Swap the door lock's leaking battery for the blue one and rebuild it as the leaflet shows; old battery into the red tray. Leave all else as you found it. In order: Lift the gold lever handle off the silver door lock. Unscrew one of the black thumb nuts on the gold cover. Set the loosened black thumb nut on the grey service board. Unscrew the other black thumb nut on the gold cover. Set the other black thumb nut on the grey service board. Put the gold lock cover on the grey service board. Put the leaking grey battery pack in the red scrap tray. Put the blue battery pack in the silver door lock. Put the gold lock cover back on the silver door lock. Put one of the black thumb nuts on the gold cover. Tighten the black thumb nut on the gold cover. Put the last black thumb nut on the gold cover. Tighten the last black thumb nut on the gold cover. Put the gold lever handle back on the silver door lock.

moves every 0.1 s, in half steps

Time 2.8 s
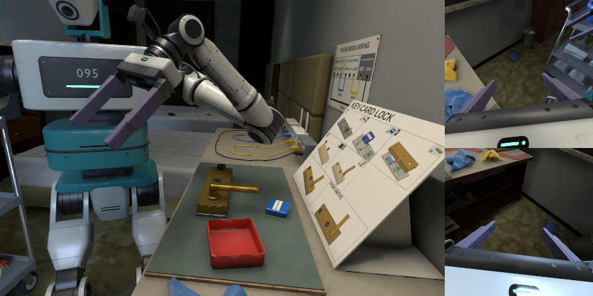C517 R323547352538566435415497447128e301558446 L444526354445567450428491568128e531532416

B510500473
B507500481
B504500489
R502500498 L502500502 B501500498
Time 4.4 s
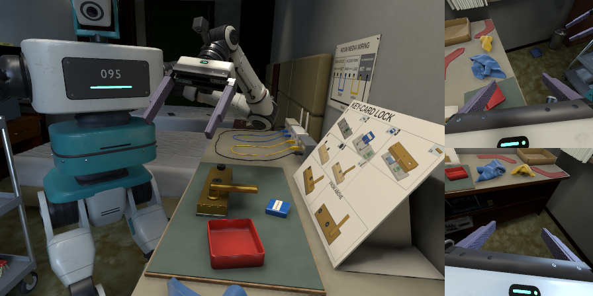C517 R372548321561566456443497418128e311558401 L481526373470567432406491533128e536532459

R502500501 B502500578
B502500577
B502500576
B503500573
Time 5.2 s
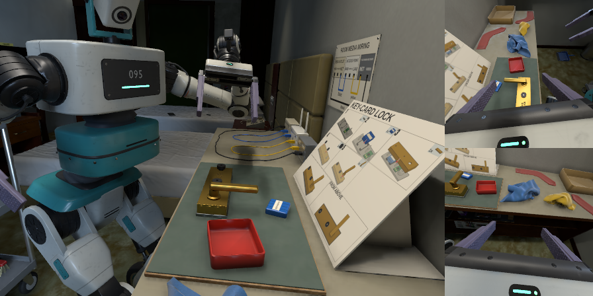C517 R428548316573567485482497402128e340558363 L506526408500567425401491492128e520532510

B501500540
B501500532
B501500522
B500500512
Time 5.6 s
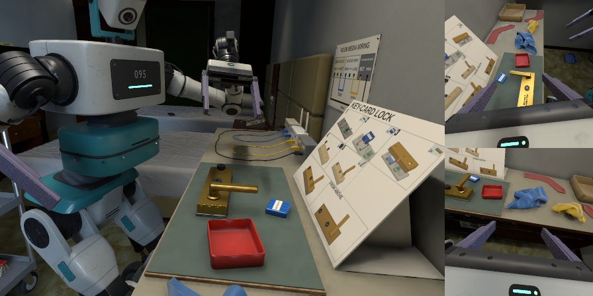C517 R439548318574567492491497400128e349558356 L509526417507567426402491483128e513532521

R497500500 L500500497
hold
hold
R501500499
hold
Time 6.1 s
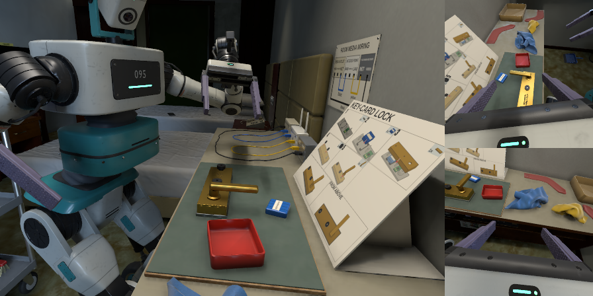C517 R439548318574566492491497400128e349558356 L509526416507567426402491483128e513532521

hold
R512500508503490500460 L502506487501492499460
R527500519506480500460 L504512472503482500460
R541500525504472499460 L507518456504474499460
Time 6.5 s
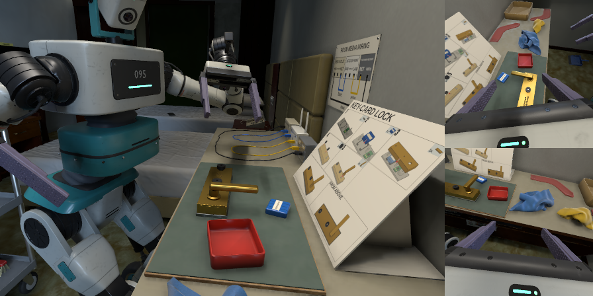C517 R443548320575567501501500400128e350557352 L510528412514568428404492474122e514531517

R548500530501466499500 L509524449507468499500
R551500533501462499500 L507526445507466499460
R552498534500462497460 L507524445506466500460
R552498534499462499460 L507524448506466500469
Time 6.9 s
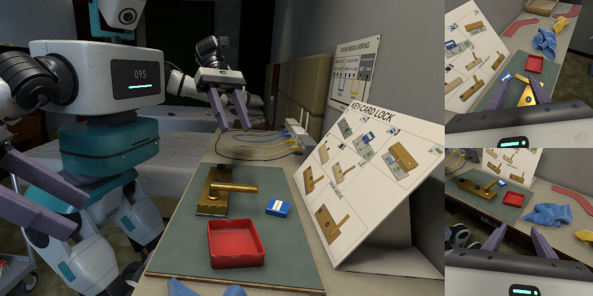C517 R454548328572566523530500405057e355553341 L512533400532572438414494449045e518528500

R550500535500462500460 L506526452506466500500e503476417
R550502538501464499460 L502526458506464500500e503464425
R549504542500464497473 L499526463505464503500e500456431
R548504545500462497500 L496526471505466503500e494458433
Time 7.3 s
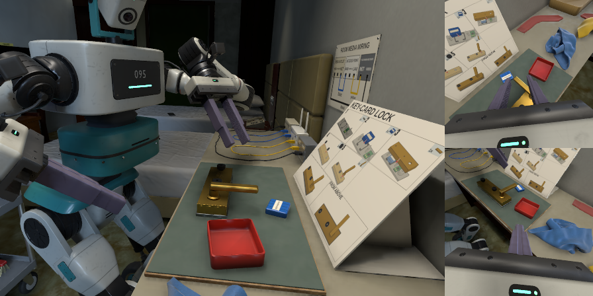C517 R465548337562566543556500417000e362545328 L512539391546575452431496428045e519521482

R547504547500462497500 L493526477505466503500e491458436
R545506551500462497500 L490526482505466503500e487462437
R545508554501464499500 L487524488505466503500e486466445
R539510553501466499500 L486522496504470504500e484472455
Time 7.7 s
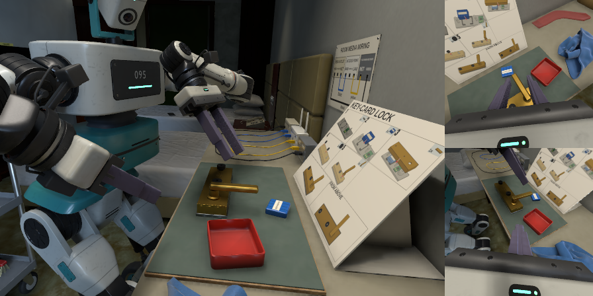C517 R475550348547565559578501437000e371532316 L510545387555578469452498412045e517513468

R534510553500468497500 L484520501504472504500e485478459
R527508545500474497500e542360463 L486520502503476503500e486484464
R522508534501480499500e548328479 L489516502503480503500e487488474
R522508534501482499500e563354492 L489510502501482504500e489486478
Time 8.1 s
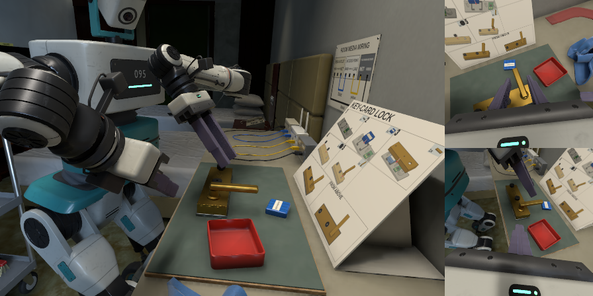C517 R480552357535565567589501454000e381500308 L507549388557580480469499405045e513509461

R525510534501482499500e571410498 L489514502501482504500e490492477
R527510540501478499500e582434502 L489516502503480503500e487490477
R534512553500470497500 L484520503503476503500
R539514565500466497500 L484518503501476504500e483484472
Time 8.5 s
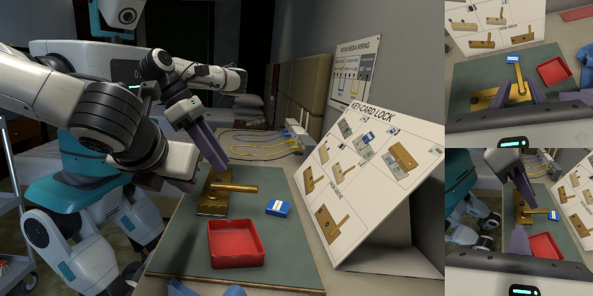C517 R487555368521565573596500473000e401483309 L504553389557581492486500401045e510507455

R539516567501464499500 L491512502501484504500e491474487
R532514554501470499500 L497504500e497478497
R517508531500484500500 Le499488499
R506500510 Le501480504
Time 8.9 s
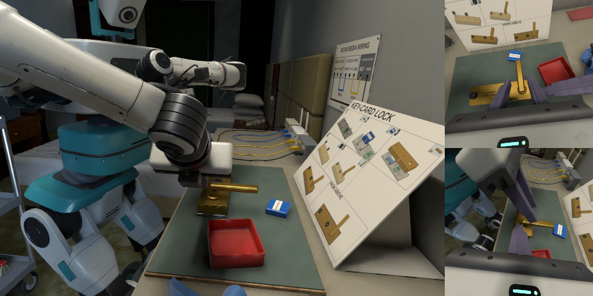C517 R493557377507565576600500491000e422480312 L503554389557582495490500400045e509503453

R500500503501500499500 L497500500500500500500
R500500500 L500500500e500486503
hold
hold
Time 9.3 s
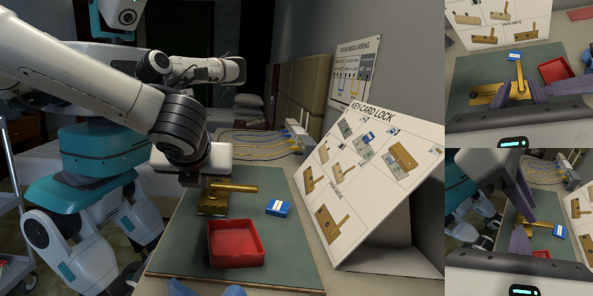C517 R493557377508564576600500490000e421481312 L503554389557582495491500400045e509499453

hold
R500500500
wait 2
R499522511 L500518497e500496500
R499544523 L500538494e499492499
R499550525 L502544496e496490496
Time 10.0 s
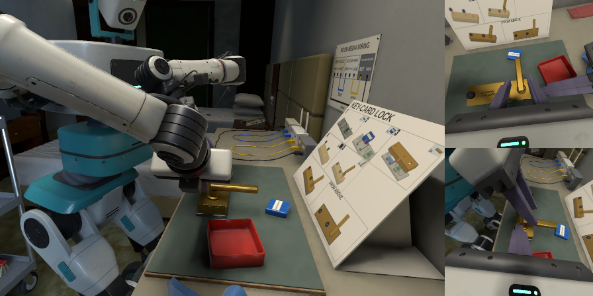C517 R493562380507564576600500490000e424483312 L503558388557582495491500400045e508499453

R499546520 L500542497e496490496
R500536508 L499538499e499496499
R500524503 L500530500
R500512500 L500516500
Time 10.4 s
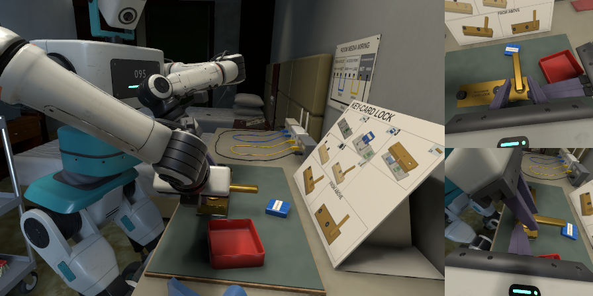C517 R492569383508564577600500490000e427486312 L503566388557582495491500400045e508498452

L500506500
hold
L500500500499502501467
hold
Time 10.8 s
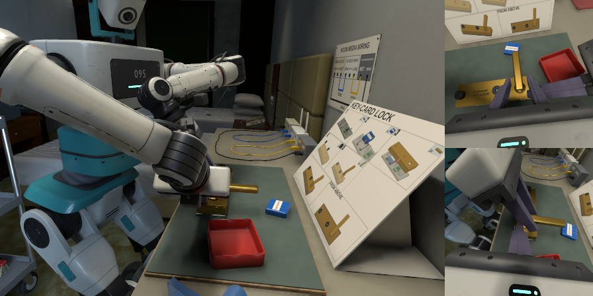C517 R493569383508564577600500490000e427486312 L503567388557582494490500401045e508499452

L500500500500500500500
L501500499
hold
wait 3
L501492499
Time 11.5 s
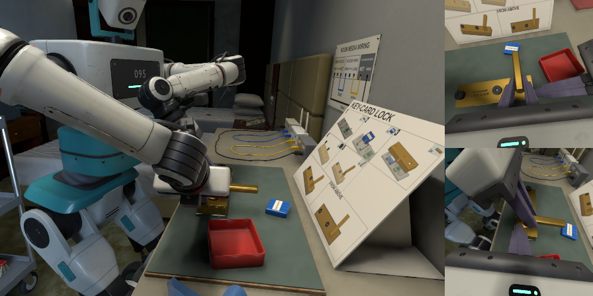C517 R493569383508563577600500490000e427486312 L503567388557582494490500401022e508499452

L501484499
L501476499
L500476500
L500470500e494472500
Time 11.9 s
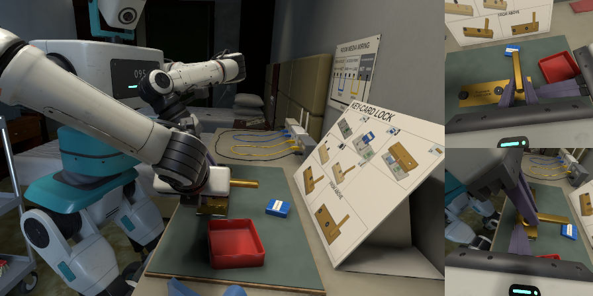C517 R493569383508563577600500490000e427486312 L503563388556582494490500400022e508497452

L500464500e491454502
L500476500e494466503
L500492500
hold
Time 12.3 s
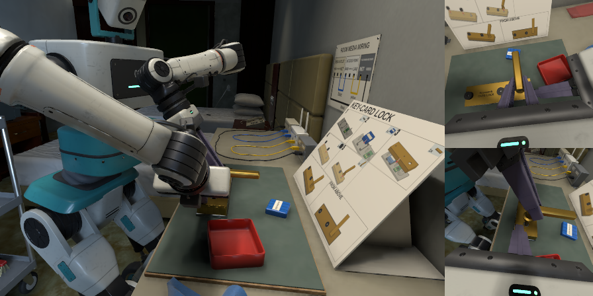C517 R493569383508563577600500490000e427486312 L503558388557582494490500401022e507490453

hold
L511500525
R499506499 L523500552
R499486499 L534500574
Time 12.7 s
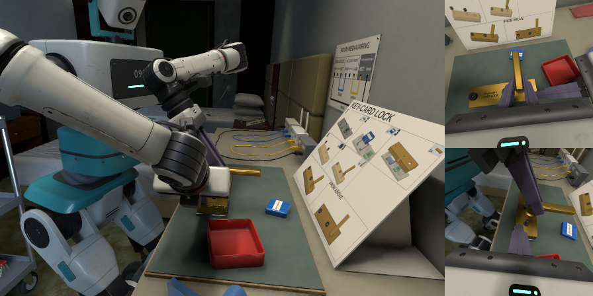C517 R493569383508563577600500490000e427486312 L505558393557582494490499401022e510490458

R496464498499500501540 L540502590
R485444498499500501540 L541500597
R470440497499500501540 L543500599
R452444494500500500540 L543500599
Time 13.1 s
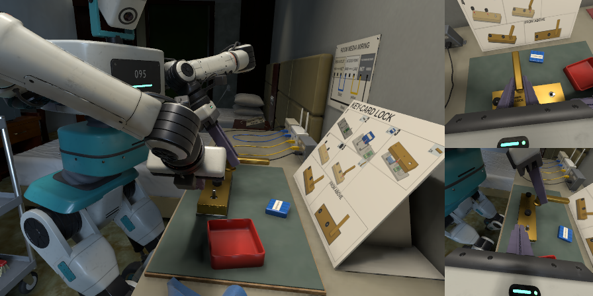C517 R489559382508564576599500490012e420481312 L514558414557582493489499401022e518489480

R441452491500500500530 L544500600e511494611
R447462494 L543500599
R459472496 L543500599
R479486497 L544500600
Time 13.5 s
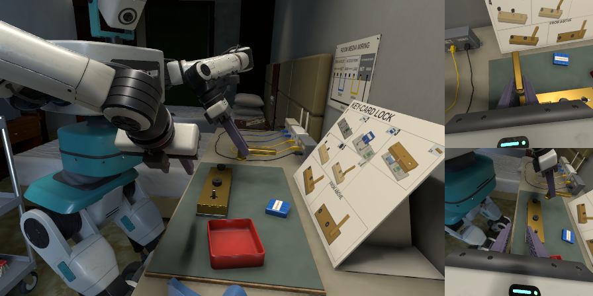C517 R478550381508564576599500489042e405480310 L524558436557582493490499401022e519489507

R493496498 L543500599
L543500599e456514628
L543500599e442516624
L541502600e429528619
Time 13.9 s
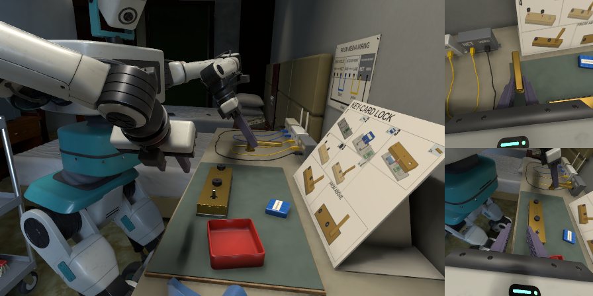C517 R477550380508564576599500490042e404480310 L533558459556582494490499401022e509493536

L544502600e419532610
L544500600
L543498599
L541500597
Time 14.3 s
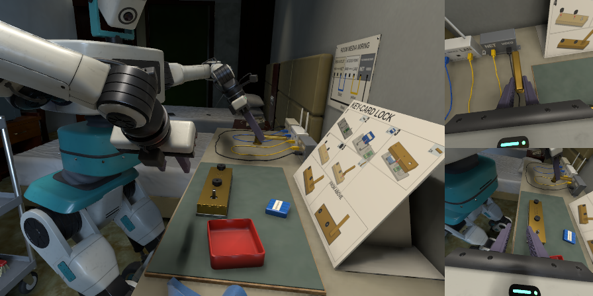C517 R477550380508564576599500490042e404479310 L542559481556582493490499401022e489501559

L540500593
L533500576
L522500555
L513500529
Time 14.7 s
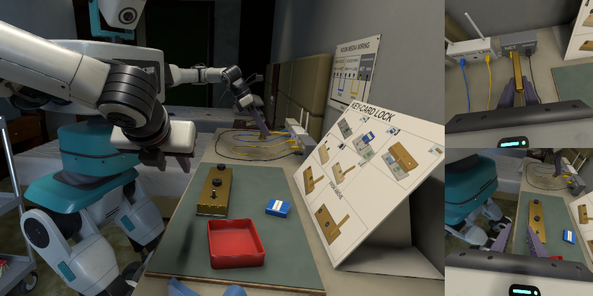C517 R477550380508564576599500490042e404479310 L549559498556582494490499401022e474507567

hold
hold
hold
hold
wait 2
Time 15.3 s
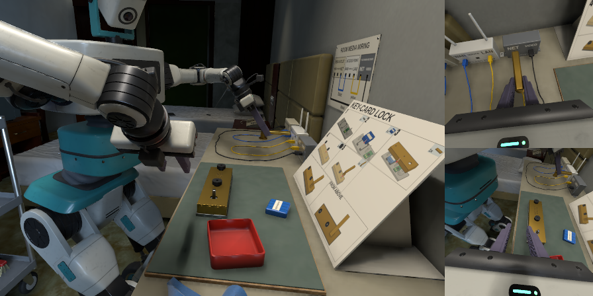C517 R477550380508564576599500490042e404479310 L550559499557582494490500401022e473507567

R500500494500502500500
R499498487500506503500
R498498477500510503500 L500498500
R497498473498512504500
